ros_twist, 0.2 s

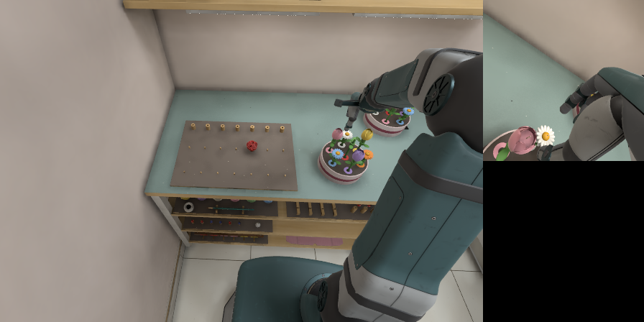R 616 -93 220, 1 0 -100, 98 -19 1, 33, tips 15 14 124, 15 80 126, 6 43 74. Camera 11 183 790, 56 8 -82, 14 -99 0

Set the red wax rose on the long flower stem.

twist: {linear: {x: -0.008, y: 0.242, z: -0.002}, angular: {x: 0.01, y: 0.02, z: 0.42}}
gripper: {position: 0.033}
thumb: {thumb_x: 0.000, thumb_y: 0.000, thumb_z: 0.000}
index: {index_x: 0.000, index_y: 0.000, index_z: 0.000}
middle: {middle_x: 0.000, middle_y: 0.000, middle_z: 0.000}
